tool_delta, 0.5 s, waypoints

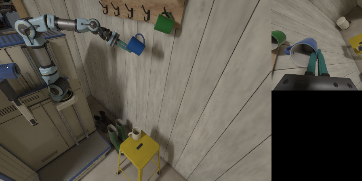R -31 283 757, 85 50 -15, -52 82 -25, 6. Camera 1719, 0 62 78, 100 -1 0

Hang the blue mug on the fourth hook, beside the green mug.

R501352435523513455494
